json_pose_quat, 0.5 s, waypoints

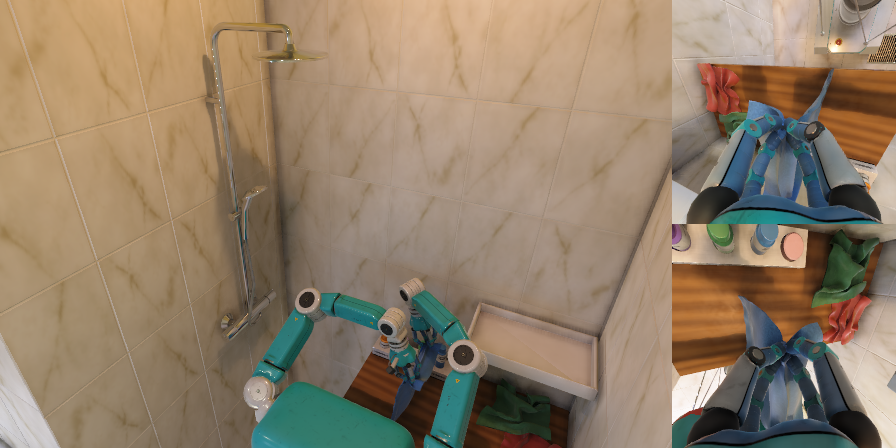R 488 -124 276, 1 -35 -94, -71 -67 24, 6, tips 0 -6 124, 12 0 124, 0 13 122, -14 0 122. L 310 -121 276, 0 -35 -94, -70 67 -25, 6, tips 0 8 124, 11 0 124, 0 -12 122, -13 0 123. Base. Camera -615 -357 1357, 77 42 -49, 47 -88 0
{"right": {"position": [0.488, -0.124, 0.276], "rotation": [0.163, 0.910, -0.374, 0.073], "gripper": 0.006, "thumb": [0.000, -0.006, 0.124], "index": [0.012, 0.000, 0.124], "middle": [0.000, 0.013, 0.122], "ring": [-0.014, 0.000, 0.122]}, "left": {"position": [0.310, -0.121, 0.276], "rotation": [0.068, 0.375, -0.910, 0.163], "gripper": 0.006, "thumb": [0.000, 0.008, 0.124], "index": [0.011, 0.000, 0.124], "middle": [0.000, -0.012, 0.122], "ring": [-0.013, 0.000, 0.123]}, "base": [0.000, 0.000, 0.000]}

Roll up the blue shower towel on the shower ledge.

{"right": {"position": [0.489, -0.177, 0.266], "rotation": [0.175, 0.908, -0.374, 0.076], "gripper": 0.001, "thumb": [0.000, 0.011, 0.114], "index": [-0.010, 0.000, 0.110], "middle": [0.000, -0.006, 0.111], "ring": [0.005, 0.000, 0.111]}, "left": {"position": [0.310, -0.173, 0.266], "rotation": [0.071, 0.373, -0.908, 0.174], "gripper": 0.000, "thumb": [0.000, -0.009, 0.114], "index": [-0.012, 0.000, 0.109], "middle": [0.000, 0.005, 0.112], "ring": [0.009, 0.000, 0.111]}}
